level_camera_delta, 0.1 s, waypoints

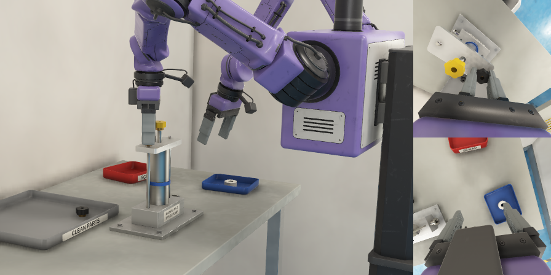R 29 365 1875, -28 94 19, 57 0 82, 94. L -125 310 1549, 0 100 0, 4 0 -100, 26. Base. Camera 1348, 1 19 98, 100 -3 0

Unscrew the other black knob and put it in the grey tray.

R500500499 L500500500500402500474 B500500500
